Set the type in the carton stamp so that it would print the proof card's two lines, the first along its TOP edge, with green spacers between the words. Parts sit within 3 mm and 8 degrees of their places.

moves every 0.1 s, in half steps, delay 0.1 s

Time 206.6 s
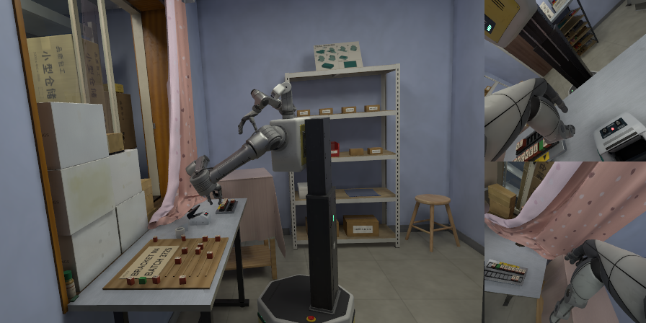C509 R508536787500600500409500542104t509490633i525612635m507613635r489613631e585503842 L451631701500599511400500508016t515472634i516426636m507453580r489457571e449583622

L470500363496500499500
L469500361494500501500
L469500361494502501500
L469500361
L470500363496502501500
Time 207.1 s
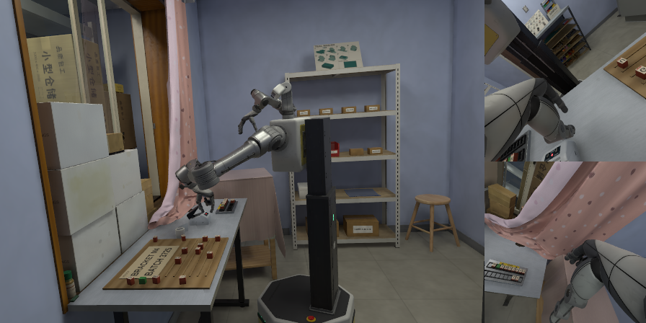C509 R508536787500600500409500542104t509490633i525612635m507613635r489613631e585503842 L443631664501600507400500509016t515472634i516426636m507453580r489457571e456570594

L470500363494502501500
L470500363
L470500363494500501500
L470502363494500501500
L472506363494502501500
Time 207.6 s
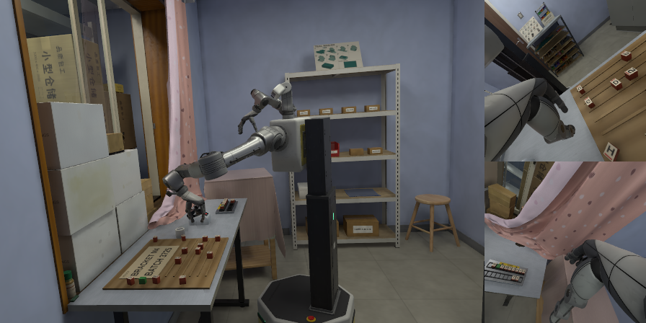C509 R508536787500600500409500542104t509490633i525612635m507613635r489613631e585503842 L434631627501600504400500510016t515472634i516426636m507453580r489457571e467557575

L472514367494502501500
L471520371
L475524388496502501500e511490490
L481526410494502503500
L487524441
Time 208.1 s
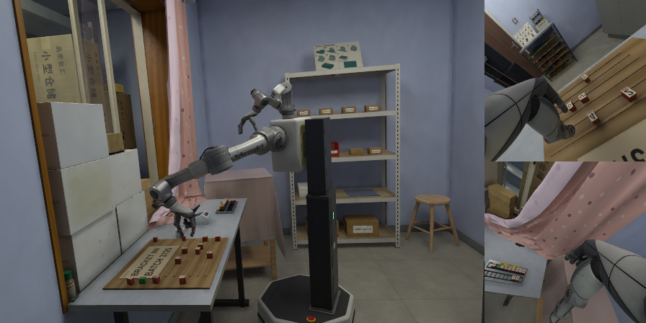C509 R508536786500600500409500542104t509490633i525612635m507613635r489613631e585503842 L427636593501600502401501511016t515472634i516426636m507453580r489457571e473550568

L495520468
L500516488
L502512498
hold
L502500502
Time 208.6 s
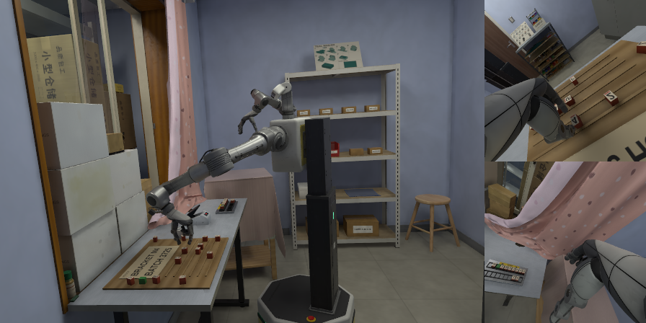C509 R508536786500600500409500542104t509490633i525612635m507613635r489613631e585503842 L426641587500600500401500511016t515472634i516426636m507453580r489457571e473552568

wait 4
L503498504
hold
hold
hold
L503506495500498500500
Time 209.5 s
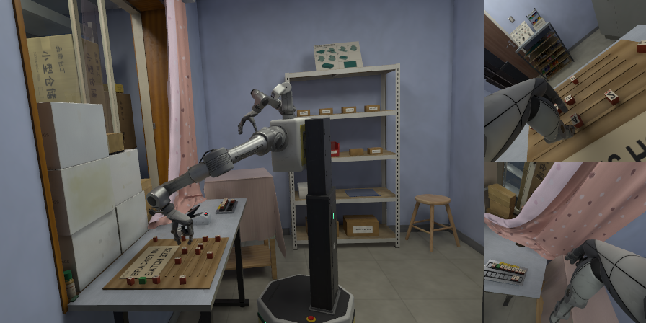C509 R508536787500600500409500542104t509490633i525612635m507613635r489613631e585503842 L426642587500600500401500511016t515472634i516426636m507453580r489457571e473553569

L502516490
L501522492
L502522498
L502518502
L502512502
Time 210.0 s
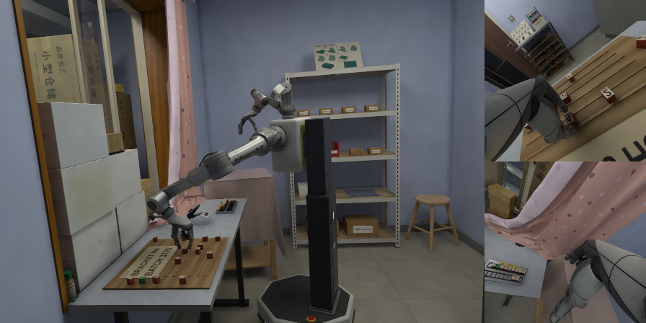C509 R508536786500600500409500542104t509490633i525612635m507613635r489613631e585503842 L426647586500600500401500510016t515472634i516426636m507453580r489457571e473556569

hold
hold
hold
Lt501496500i500505500
Lt501495500i500507500
Lt501495500i501507500
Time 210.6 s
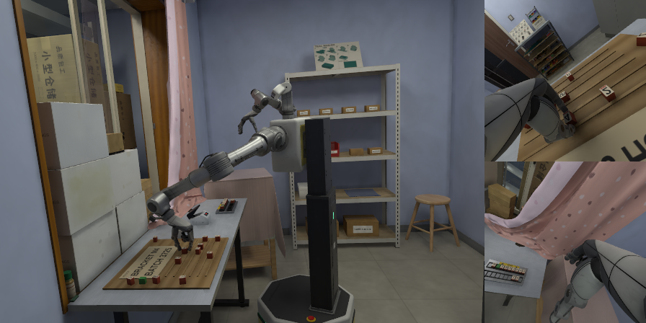C509 R508536786500600500409500542104t509490633i525612635m507613635r489613631e585503842 L426648586500600500401500510013t515470634i516429636m507453580r489457571e473557570

Lt501496500i501507499
Lt500497499i501506498
L502498500t501489497i502513496m500500498r500500498
Lt502482494i503519493m500500496r500500497
Lt502480493i503520493r500500497
